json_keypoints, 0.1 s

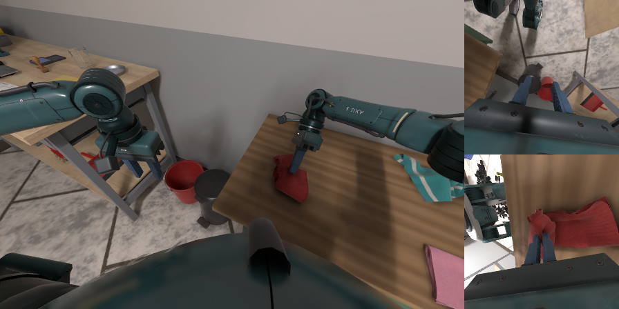R 472 -128 862, -56 21 -80, 82 0 -57, 6. L 332 253 948, 0 0 -100, -3 100 0, 40. Base. Camera 108 12 1293, 67 10 -73, 15 -99 0
{"right": {"points": [538.9, -152.9, 958.2, 461.2, -127.8, 869.2, 483.0, -127.9, 854.1]}, "left": {"points": [331.6, 253.0, 1068.5, 330.9, 283.4, 948.6, 332.6, 223.2, 948.4]}, "base": [0.0, 0.0, 0.000]}

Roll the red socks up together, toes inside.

{"right": {"points": [558.4, -155.7, 931.8, 476.7, -132.1, 846.5, 492.4, -131.9, 833.9]}, "left": {"points": [331.8, 252.9, 1068.3, 331.1, 283.2, 948.4, 332.7, 223.0, 948.2]}, "base": [0.1, 0.0, 0.000]}
